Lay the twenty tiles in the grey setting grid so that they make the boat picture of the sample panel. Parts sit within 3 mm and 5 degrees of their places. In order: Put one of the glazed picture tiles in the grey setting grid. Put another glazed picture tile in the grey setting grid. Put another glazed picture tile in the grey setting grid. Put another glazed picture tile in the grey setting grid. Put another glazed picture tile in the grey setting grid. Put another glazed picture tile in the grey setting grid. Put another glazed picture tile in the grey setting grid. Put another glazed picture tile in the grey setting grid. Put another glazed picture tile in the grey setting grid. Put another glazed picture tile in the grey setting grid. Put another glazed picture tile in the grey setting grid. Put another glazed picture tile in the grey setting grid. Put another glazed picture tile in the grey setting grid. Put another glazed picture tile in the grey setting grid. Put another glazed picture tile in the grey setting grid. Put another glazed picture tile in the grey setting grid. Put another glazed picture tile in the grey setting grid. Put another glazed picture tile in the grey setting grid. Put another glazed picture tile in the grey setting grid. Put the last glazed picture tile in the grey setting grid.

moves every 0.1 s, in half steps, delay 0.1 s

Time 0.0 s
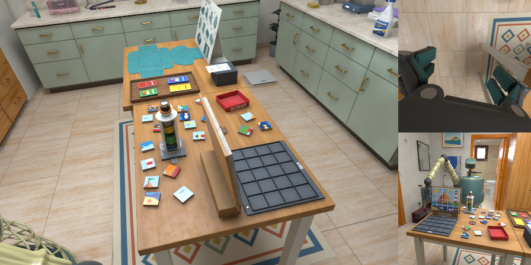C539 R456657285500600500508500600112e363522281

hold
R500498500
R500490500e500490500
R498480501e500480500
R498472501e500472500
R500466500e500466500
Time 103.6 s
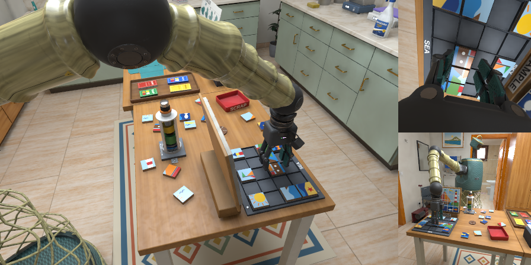C539 R551649399500600500401500484055e476520336

R438490581500528500500
R430498594500538500500
R429498599500544500500
R427500597500548500500
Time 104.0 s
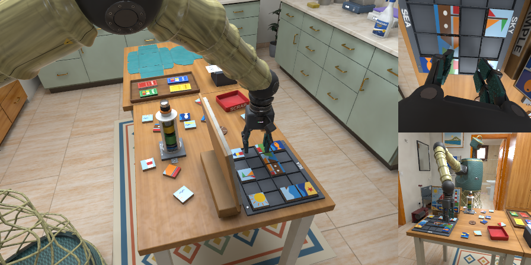C539 R537648418500600500401500511055e473513351

R426500599500552500500e475474593
R424500600501556502500
R425500597501558502500
R419500591500558500500
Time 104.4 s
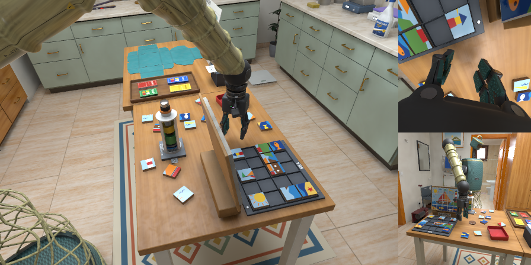C539 R521649439500600500413500550055e466507372

R411498587500560500500
R405498578500560500500
R397500569500560500500
R394502553500558500500
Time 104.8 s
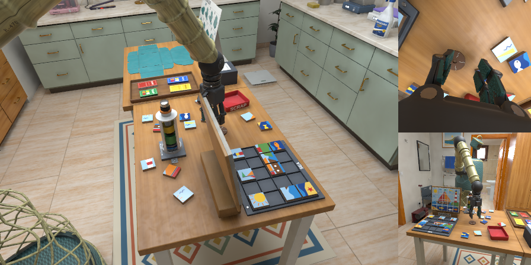C539 R501649457501600500444500583055e452499395

R387500543501556502500e431462569
R380498525501552502500e427460560
R378500510500548500500e423458555
R384500497500544500500e425460546
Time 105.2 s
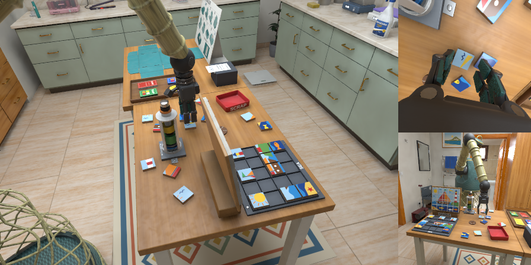C539 R475649463501600500481500598055e435490409

R390502488499538503500
R407506482499528503500
R429510482500520500500
R452514486500512500500
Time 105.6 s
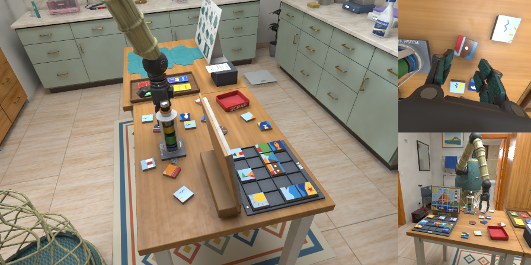C539 R453651459501600500505500600055e422484417

R473514491499506503500
R491508497
R499504498500500500500
hold
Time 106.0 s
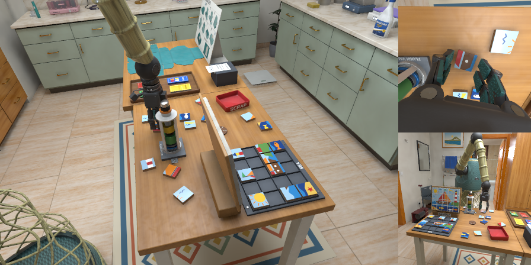C539 R452653458500600500507500600055e421485418

hold
R498498501
hold
hold
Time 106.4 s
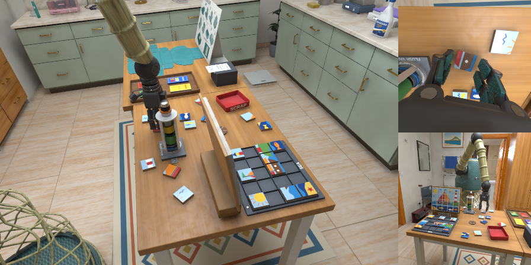C539 R451652459500600500506500600055e421485418

R498508501
R498516504
R499522503
R500520500
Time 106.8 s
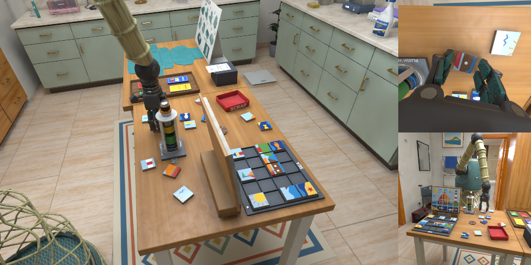C539 R451655459500600500506500600055e422487420

R500514500
R500508500
hold
hold
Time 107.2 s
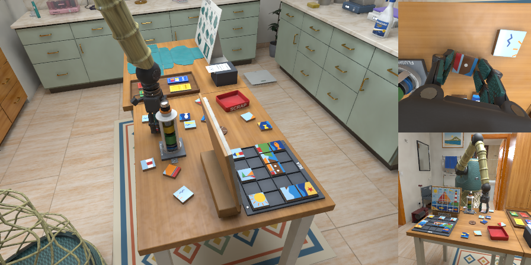C539 R451658459500600500506500600055e422489421

R498500501500498500475
hold
R500500500500500500500
hold
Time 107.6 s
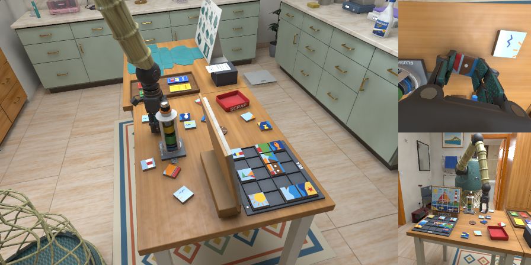C539 R451658459500600500506500600045e423489421

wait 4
R499500498
hold
hold
hold
R500488500
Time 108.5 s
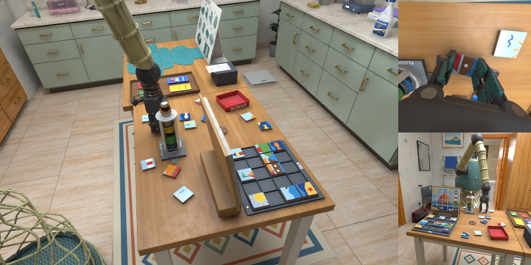C539 R451658459500600500506500600045e423489421

R503472501
R509456499500502500500
R522448497500504500500
R554456496500510500500
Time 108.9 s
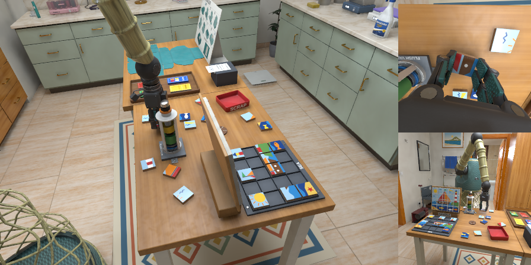C539 R455648459500600500508500600045e421483417

R583470491500516500500
R603486486501520502500
R616496480500526500500e556524468
R620498472500532500500
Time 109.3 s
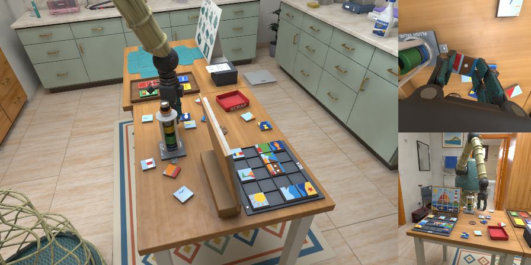C539 R475645456499600500522500598045e431485409

R619500466499534498500
R615500461501536497500
R614498455501538497500
R608498446500538500500
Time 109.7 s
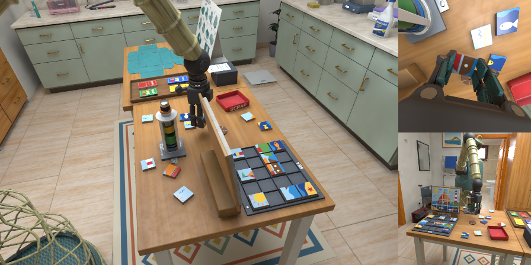C539 R500645447500600500548500588045e441492404

R607500440500540500500
R602500433499540498500
R598498427499542498500e539526465
R589498420499540498500
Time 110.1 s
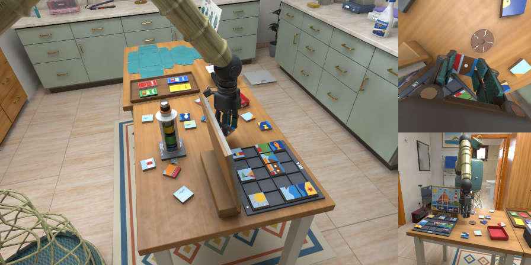C539 R523645432499600500572501569045e450498397

R586500415501540497500
R582498410501538497500
R577500406499536498500
R570500402500534500500
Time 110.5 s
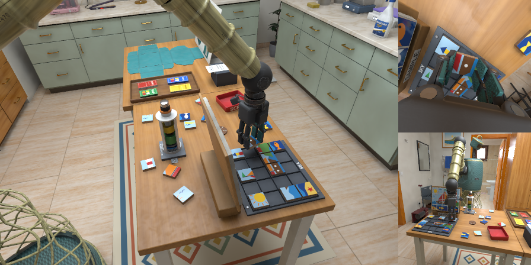C539 R543646410500600500590500543045e458504388

R563498399500532500500
R556498399499526498500
R549502406499522498500
R536510424499516498500
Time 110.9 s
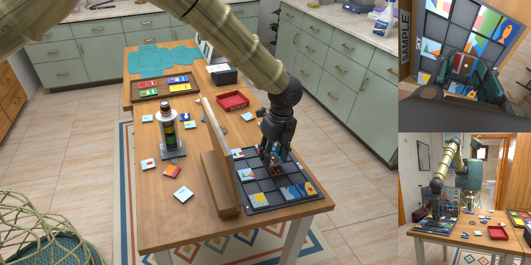C539 R555646389500600500597500525045e465508378

R524518446499510498500
R512522471
R502518489500502500500
R499510498
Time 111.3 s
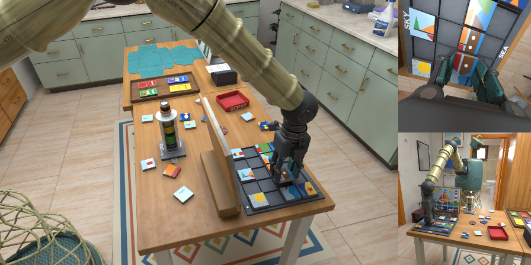C539 R558650383500600500598500521045e468512374

hold
R498500501
hold
hold
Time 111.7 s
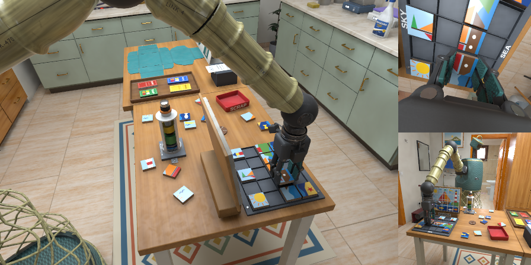C539 R558651383500600500598500521045e468513374

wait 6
R498496501
Re500496493
hold
R498498501
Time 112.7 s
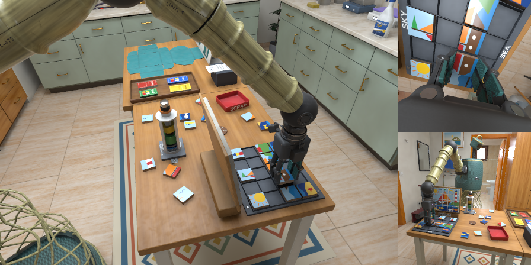C539 R557651383500600500598500521045e468512373

hold
R498500501
R499504498
R499508498
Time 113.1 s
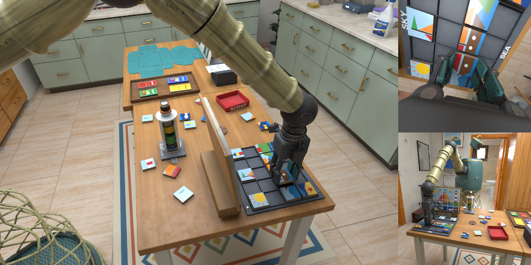C539 R557652383500600500598500521045e468513373

R500512500
R500514500
R498514501
R497510499
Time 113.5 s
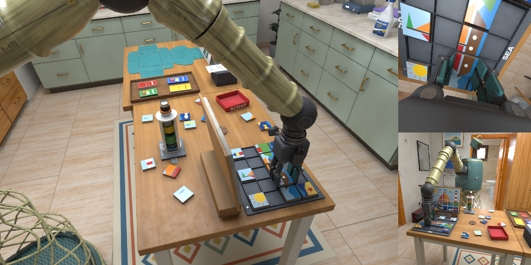C539 R558655383500600500598500521045e469515373

R497506499
R498502501
R498500501500502500500
hold
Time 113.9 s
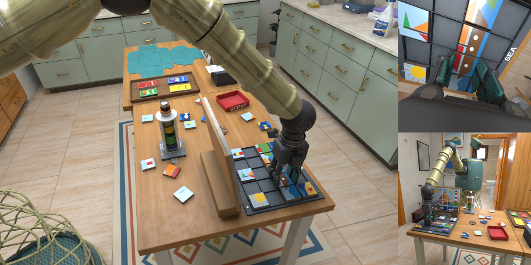C539 R557656383500600500598500521045e469516373

R498498501
hold
R498498501500500500510
hold
hold
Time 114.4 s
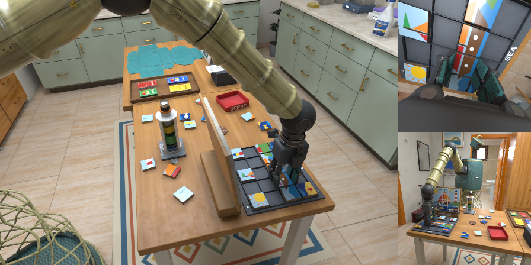C539 R557656383500600500598500521055e469516374

hold
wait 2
R498484504
R494470509500498500500
R481462526500494500500
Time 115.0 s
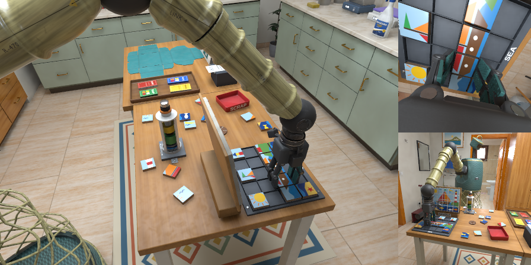C539 R557654384500600500598500521055e468514374

R467466548500488500500
R452478577499480498500
R437492598499472498500
R430500608500466500500
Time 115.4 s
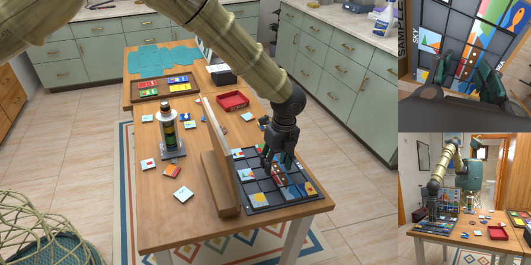C539 R547648399501600500594499535055e462506382

R428502609501462502500
R427500612501458502500
R426500613500454500500e470486546
R426500610500454500500e471490543
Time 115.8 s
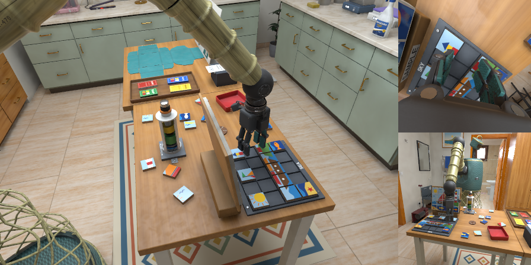C539 R534649420500600500581500558055e455502393

R427498612500454500500e470494546
R429500611500456500500
R427500612501458502500
R428502609501462502500
